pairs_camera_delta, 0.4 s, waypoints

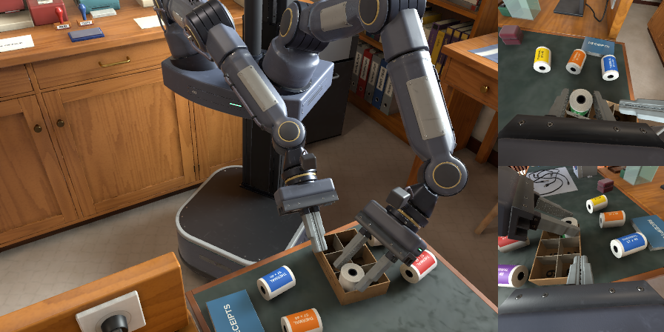R 133 151 801, 23 94 -26, -96 18 -23, 0. L 177 185 727, -65 75 9, -53 -54 66, 44. Camera 659, 1 -78 -63

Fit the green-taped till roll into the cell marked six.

R: position x=+0 y=+1 z=+1 rotation rx=+0.0 ry=+0.0 rz=-0.1 grip=-1 | L: position x=-1 y=-3 z=-3 rotation rx=-0.1 ry=+0.0 rz=+0.0 grip=-9
